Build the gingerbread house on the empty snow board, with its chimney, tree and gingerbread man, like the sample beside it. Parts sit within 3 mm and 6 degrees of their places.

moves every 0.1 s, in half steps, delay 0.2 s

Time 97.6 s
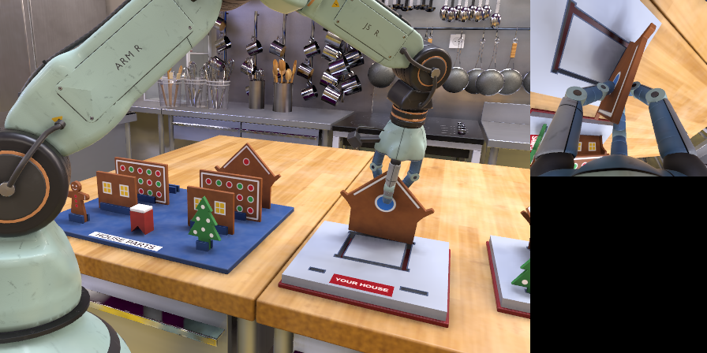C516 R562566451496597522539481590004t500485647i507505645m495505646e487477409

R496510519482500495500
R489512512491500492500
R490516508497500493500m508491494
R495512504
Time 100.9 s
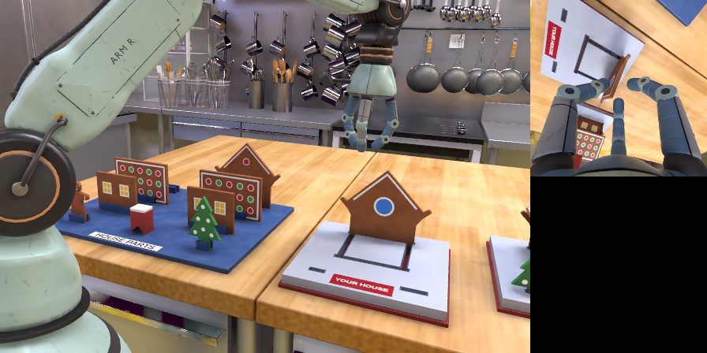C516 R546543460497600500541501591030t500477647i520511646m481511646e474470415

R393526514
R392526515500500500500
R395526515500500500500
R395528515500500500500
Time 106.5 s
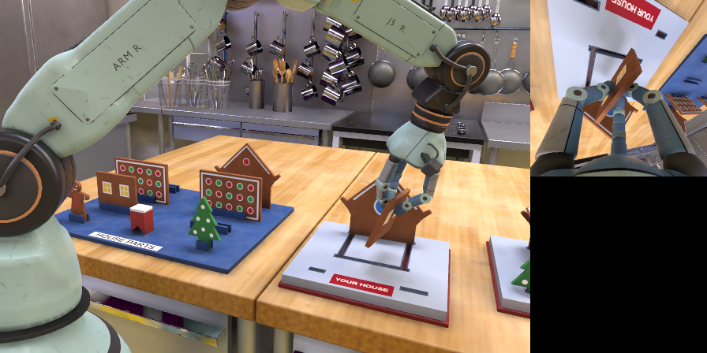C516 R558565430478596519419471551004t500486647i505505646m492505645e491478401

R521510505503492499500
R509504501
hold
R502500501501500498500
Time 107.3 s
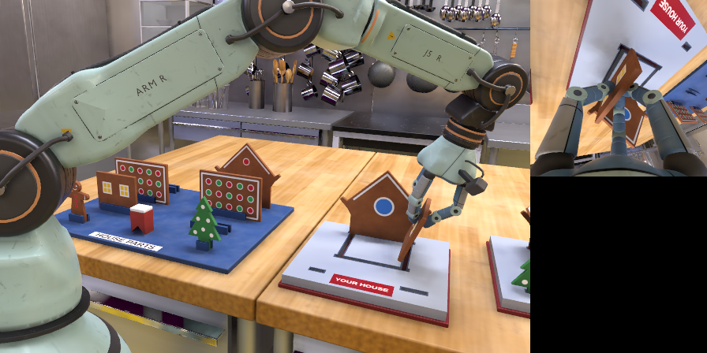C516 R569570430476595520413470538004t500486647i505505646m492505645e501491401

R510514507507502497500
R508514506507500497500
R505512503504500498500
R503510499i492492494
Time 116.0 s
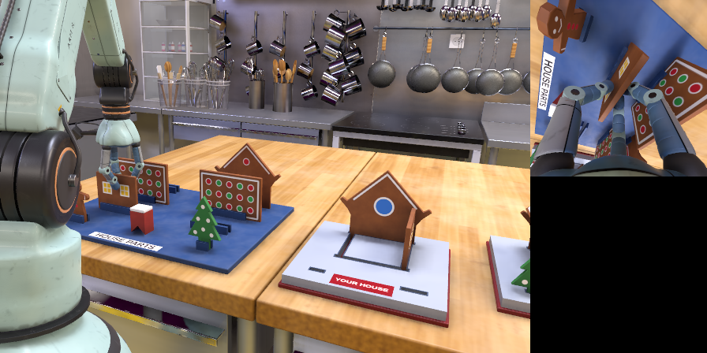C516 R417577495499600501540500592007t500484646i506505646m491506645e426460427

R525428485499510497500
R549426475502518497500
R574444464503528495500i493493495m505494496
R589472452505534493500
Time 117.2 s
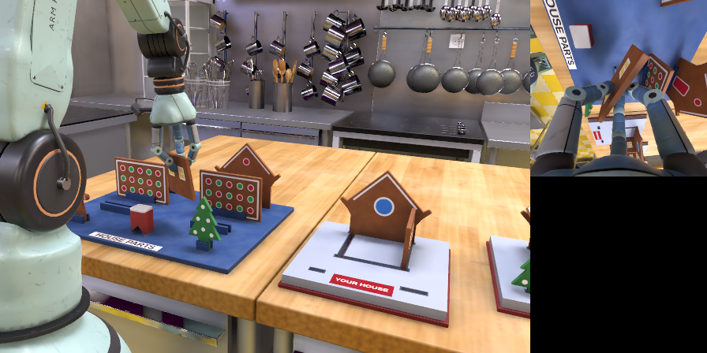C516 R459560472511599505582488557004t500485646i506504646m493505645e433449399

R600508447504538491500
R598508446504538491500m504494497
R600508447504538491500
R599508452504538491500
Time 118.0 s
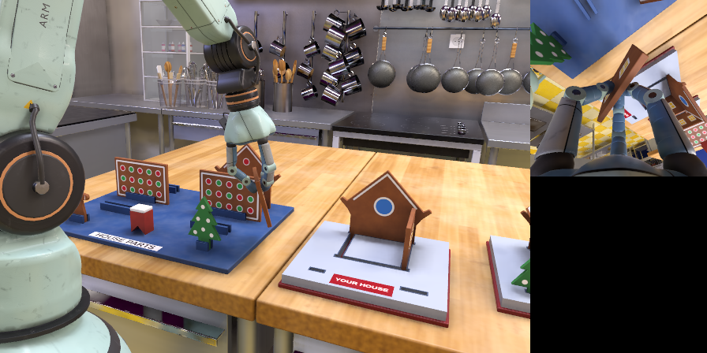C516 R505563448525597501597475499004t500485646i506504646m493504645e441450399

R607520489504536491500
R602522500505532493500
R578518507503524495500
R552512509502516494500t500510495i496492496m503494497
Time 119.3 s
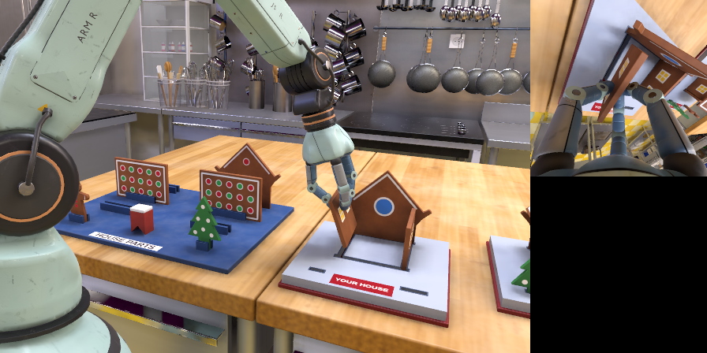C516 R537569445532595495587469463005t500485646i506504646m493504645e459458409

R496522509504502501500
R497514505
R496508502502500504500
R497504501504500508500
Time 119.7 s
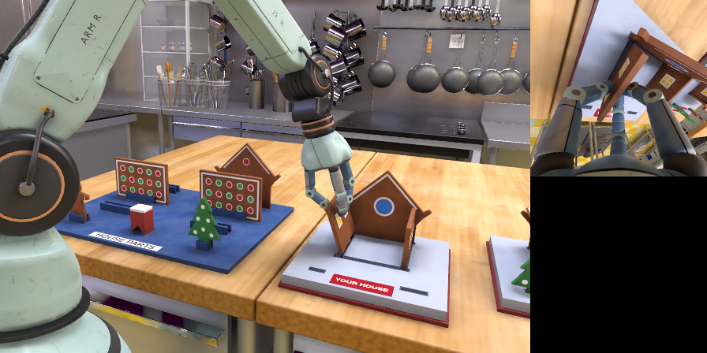C516 R537573446531595497587470460005t500484646i506504646m493504645e461460411

R511500495509500518500
R521500490513500531500
R527502489514500536500
R530502492513500534500
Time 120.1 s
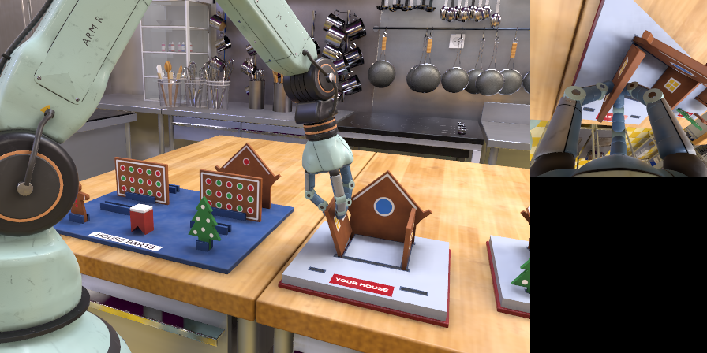C516 R537574446524597501589478459005t500484646i507503646m493504645e463461410

R523504499506500526500
R514508505497500518500
R508514506493500510500
R505516503492500504500
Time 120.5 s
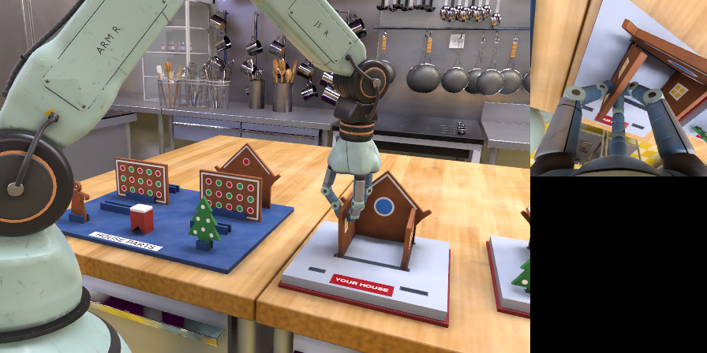C516 R542575445499600508591504459005t500484646i507503646m493504645e475468410

R502510501
R500504500
hold
hold
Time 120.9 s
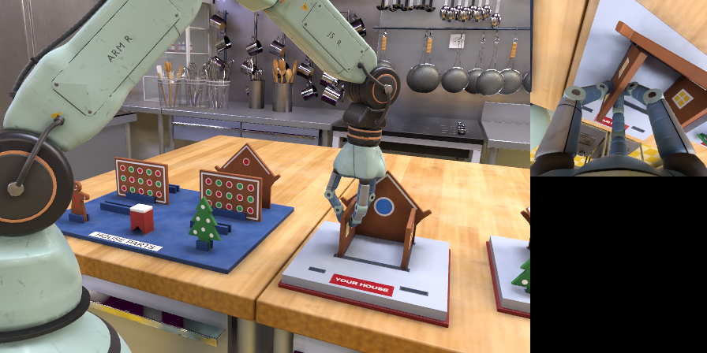C516 R543577446496600504591505458005t500484646i507503646m493504645e478470412

R501502503
R502504504t500508496i497495498m501495498
Rt500503499i499498499m500498499
Rt500499500i501501500m499501500
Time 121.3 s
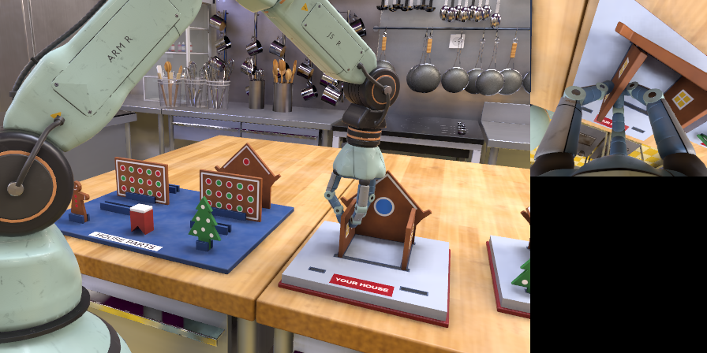C516 R543578446496600504591505458005t500484647i507503646m493504645e478471412

Rt500497500i503502500m497502500
Rt500495500i505502500m495502500
Rt500495499i510505500m492504501
Rt500498500i508504501
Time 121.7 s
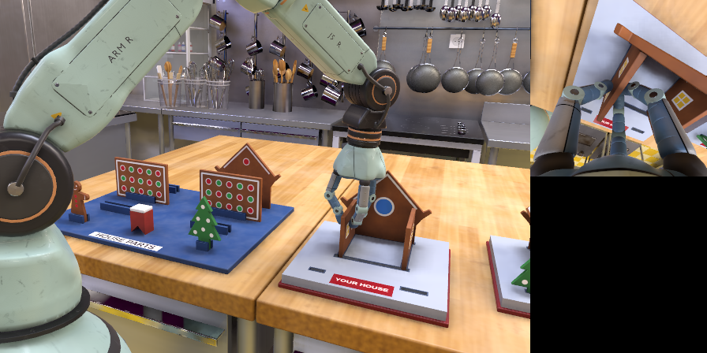C516 R543578446496600504591505458011t500481647i509505646m491505645e478471412

Rt500502500
Rm498502501
Ri501501500
hold
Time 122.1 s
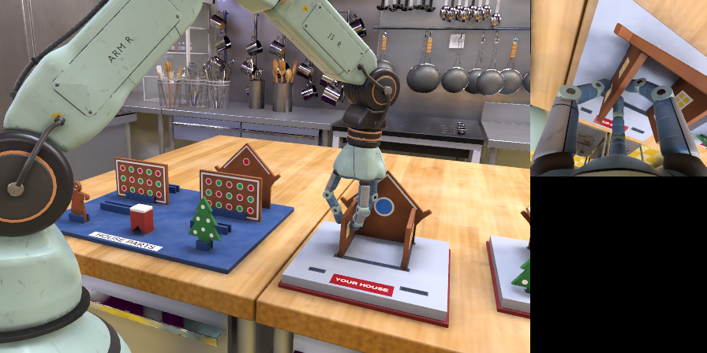C516 R543578446496600504591505458022t500479647i516509646m484508646e478471412

hold
R500474500t500496500i503502500m496502500
R498448503
R487432515500490500500i503502500
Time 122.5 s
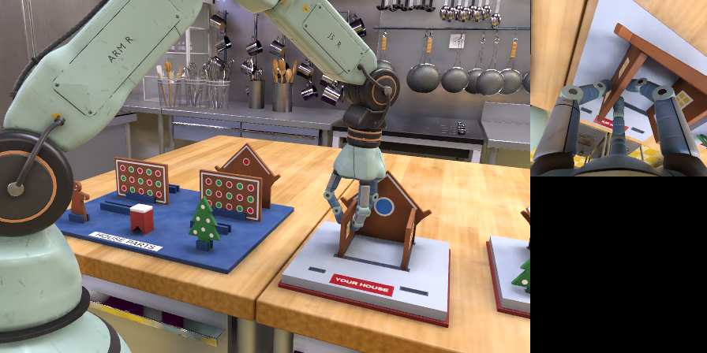C516 R543578446496600504591505458022t500481647i517509646m484509647e478471412

R475432529500478500500
R465442544501468498500
R459454552501464498500
R455462554498462499500
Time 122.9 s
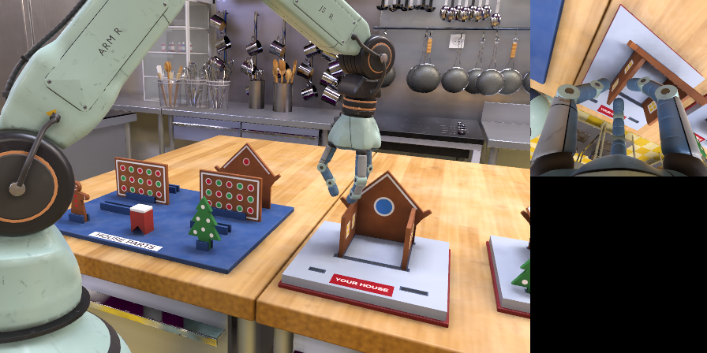C516 R539563451496600504595505469030t500477647i520511646m480511647e473466411

R456462557498460499500
R457464555500462500500
R456464552500462500500
R455464554501462498500
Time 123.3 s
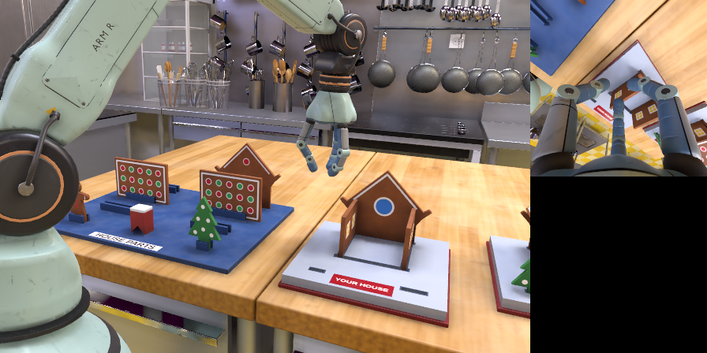C516 R530555463497600502600503497030t500477647i520511646m480511647e466464413

R456462557501462498500
R457464555500462500500
R457464555500460500500
R455464554500460500500
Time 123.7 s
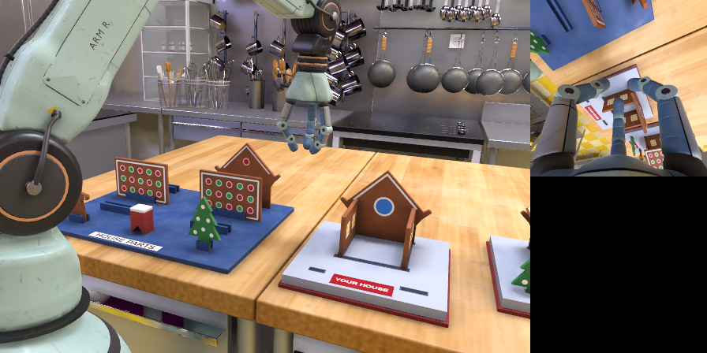C516 R520547475498600502597502526030t500477647i520511646m480511647e461462416

R455464554500462500500
R457470555501462498500
R457476555501462498500
R455484554500462500500
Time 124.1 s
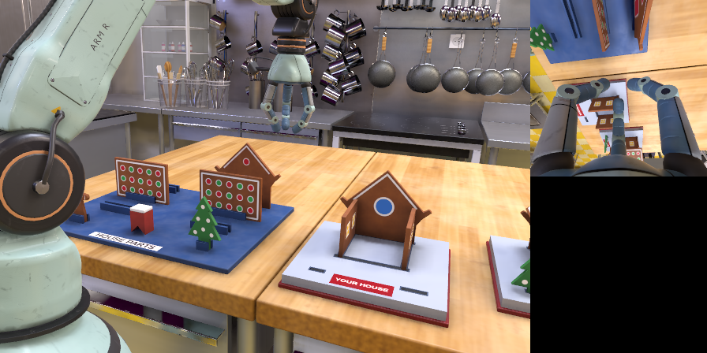C516 R511539487498600501585501553030t500477647i520511646m480511647e457463420

R455492554500462500500
R457502555501462498500
R457516555501462498500
R458536554500462500500
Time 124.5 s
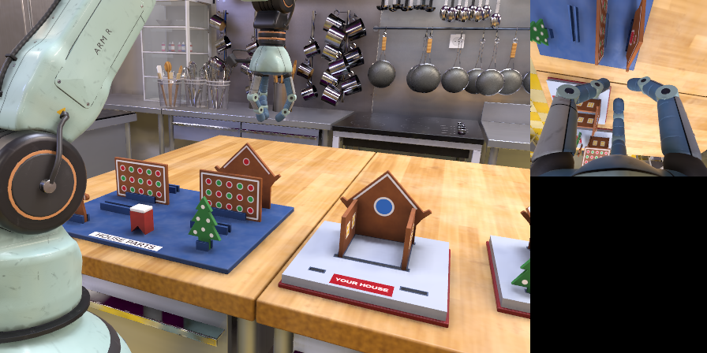C516 R501536499499600500566500575030t500477647i520511646m480511647e455465426

R461552549500466500500
R472550537501476498500
R482542522501484498500
R492522509
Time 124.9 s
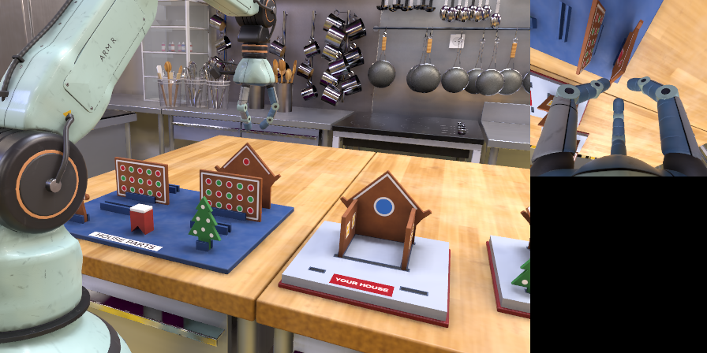C516 R493544510500600500544500590030t500477647i520511646m480511647e453470433

R497508501
hold
hold
R502524501501500503500
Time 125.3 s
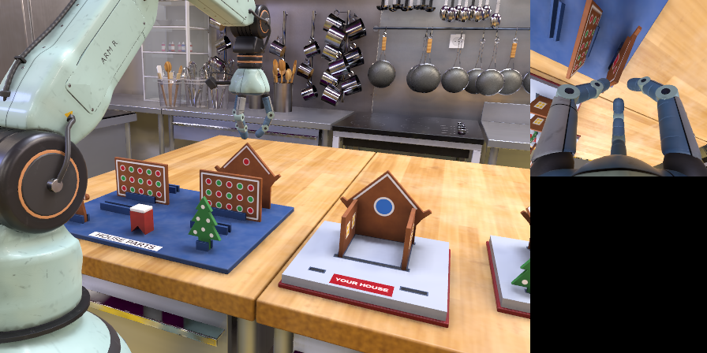C516 R491549512501600500540500592030t500477647i520511646m480511647e452471435

R503550499t500504500i497498500m503498500
R503572499t500504499i496498499m504498499
R500578500t500504500i496498500m504498500
R498568499t500505500i496498500m504498500
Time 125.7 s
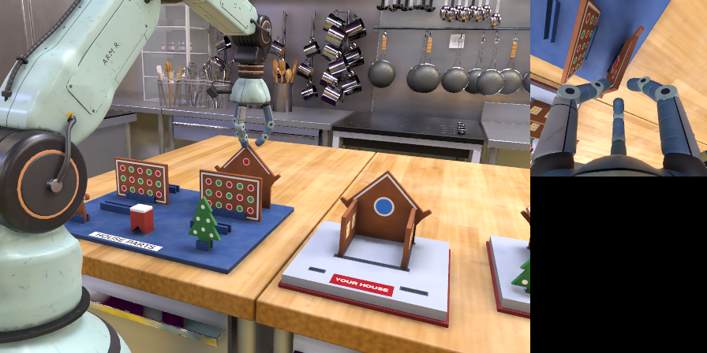C516 R491556512499600500540500592027t500479647i519511646m481511647e453472436

R500548500m504498500
R500526500t500505500i496498500m504498500
Rt500505500i496498500m504498500
Rt500505500i496498500m504498500
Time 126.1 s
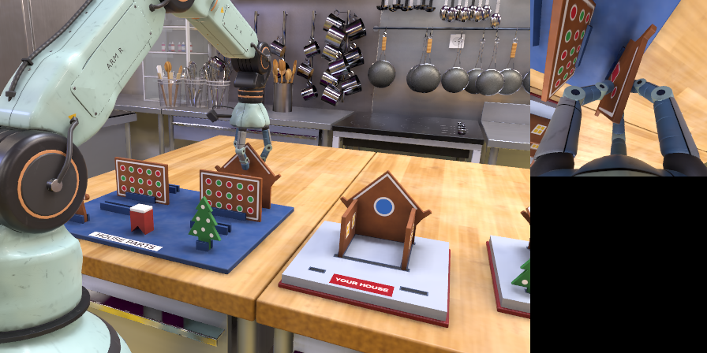C516 R491569512499600500540500592016t500485647i514508646m486508646e455476439

Rt500499500i496497500m504497500
Rt500502499i498498499m502498499
Rt500506497i495496497m505496497
Rt500511496i493495495m508494495
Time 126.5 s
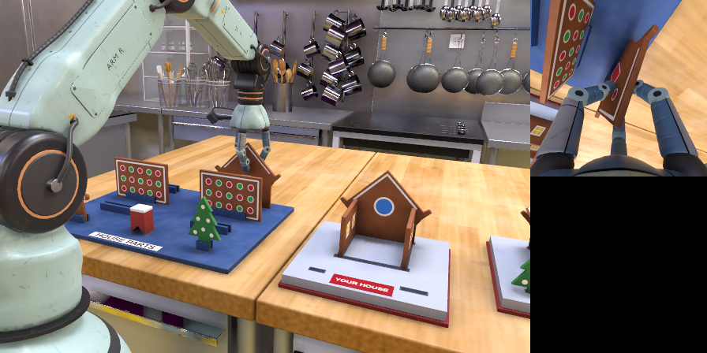C516 R491569512499600500540500592012t500485647i511507647m489507647e455476439

Rt500511495i492494494m509494494
Ri492493495m508493495
Rt500510495i494493496m506492495
R500494500m505492496
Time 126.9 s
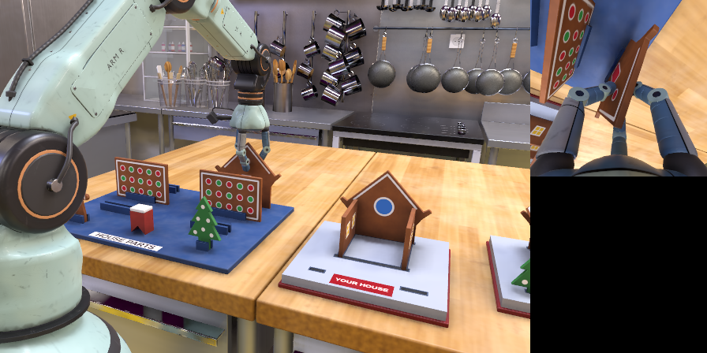C516 R491569512499600500540500592006t500488647i508507645m493507645e455476439

R501474498501500498500m504492496
R499448497i496492496
R501420496
R505400489503500499500
R514400466i493494496m507494496
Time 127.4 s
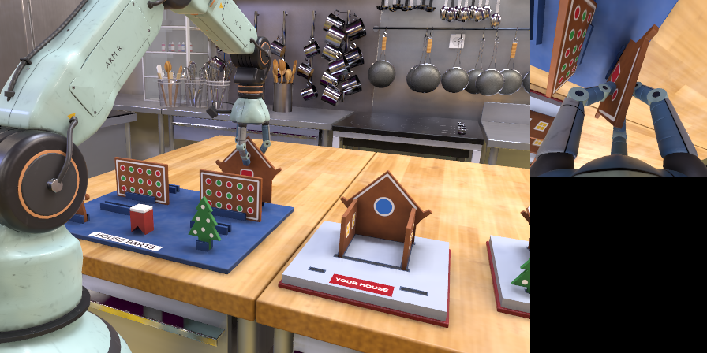C516 R491564511500600501540499592006t500488647i508507645m493507645e454474437

R523414443504500501500
R535438422507500500500
R541458409508500498500
R542476400507500497500
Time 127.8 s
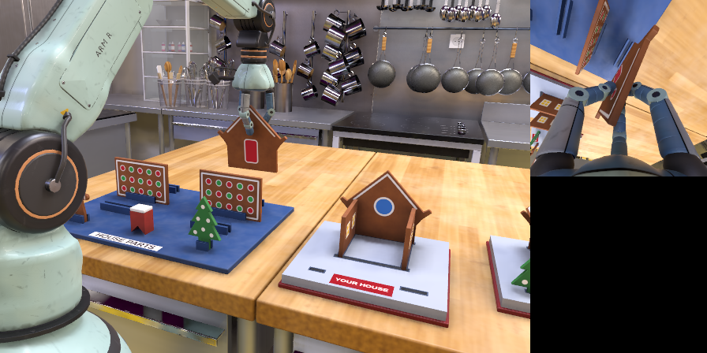C516 R494543504500600503540497592005t500487647i507506645m493507645e452466428

R543488399507500497500
R543496399507500500500
R545498397507498500500
R546500395508498498500
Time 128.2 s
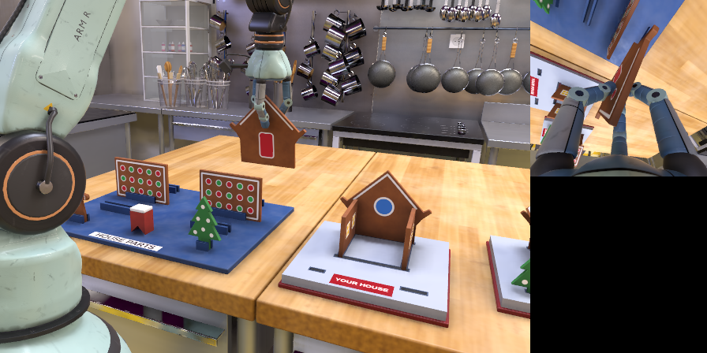C516 R504537481502599511540489591005t500487647i507506645m493507645e448454408

R545500397508500498500
R543500399508500498500
R545500397508500498500
R545500397507500497500m506493496
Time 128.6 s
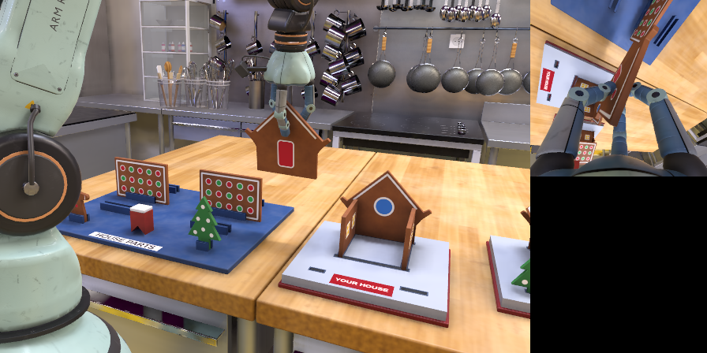C516 R514537459502598518539483590005t500487647i507506645m493507645e444450398

R545502400507500497500
R548506399508500498500
R553512403508500498500
R558524409507500497500
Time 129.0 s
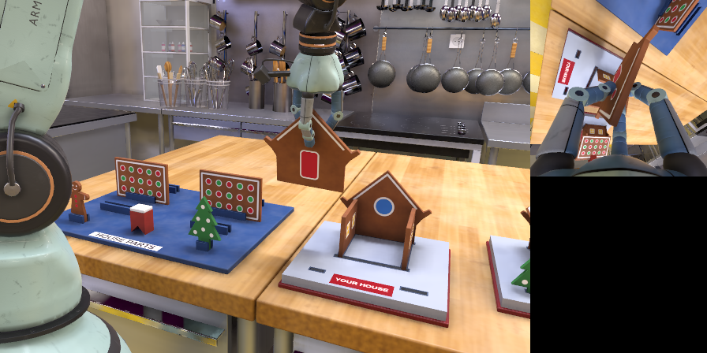C516 R522537439504597524538477589005t500487647i507506645m493506645e443449394

R562538424507500497500
R566554446506500499500
R562564470503500499500
R546556490501500498500t500510495i495493496m505492495
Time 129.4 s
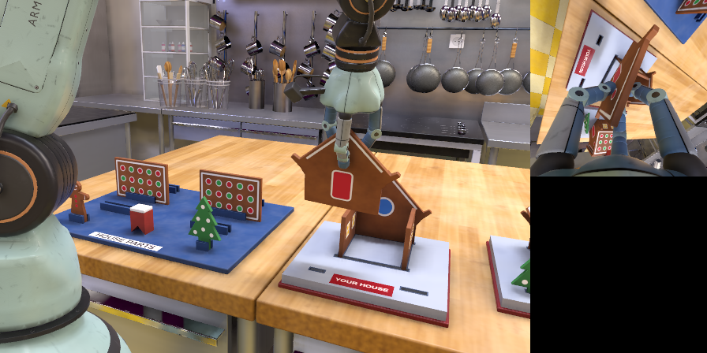C516 R536544418505595531538470587005t500487647i507506645m493506645e456452391

R527538504
R513520506
R505508503
Ri494494496m506494496
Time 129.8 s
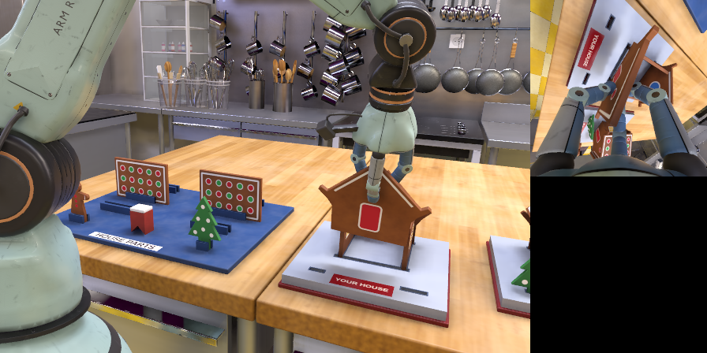C516 R545554416505595532538469587005t500487647i507506645m493506645e464456391

hold
hold
R503512507499500502500
R506526512497498505500
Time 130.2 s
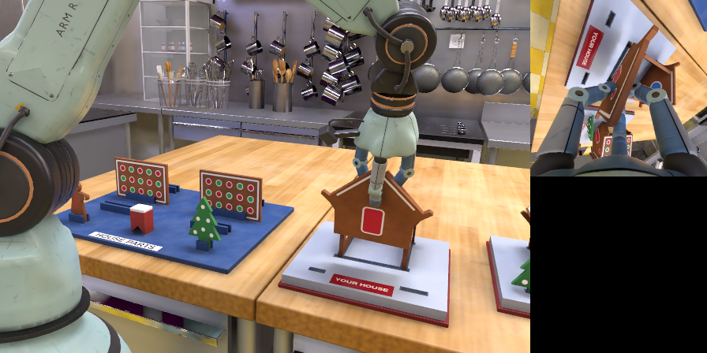C516 R545555416505595532538469587005t500487647i507506645m493506645e465456392

R510536514497498505500
R510534517498498503500
R507530515
R505526511497500501500
